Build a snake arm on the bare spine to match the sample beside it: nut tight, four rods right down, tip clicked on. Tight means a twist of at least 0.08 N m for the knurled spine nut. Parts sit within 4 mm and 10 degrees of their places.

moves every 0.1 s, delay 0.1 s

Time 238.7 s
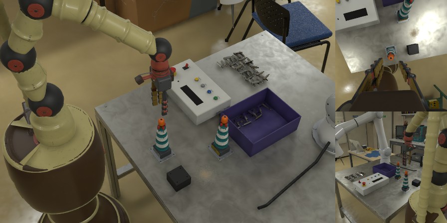C548 R492800524499600500539500408050e403675516

hold
hold
R499499500
hold
hold
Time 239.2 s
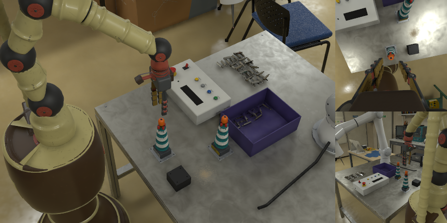C548 R492800524499600500539500408050e403675516

hold
hold
hold
hold
hold
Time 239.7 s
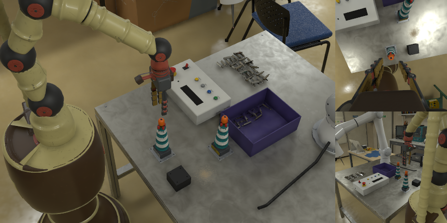C548 R492800524499600500539500408050e403675516

done
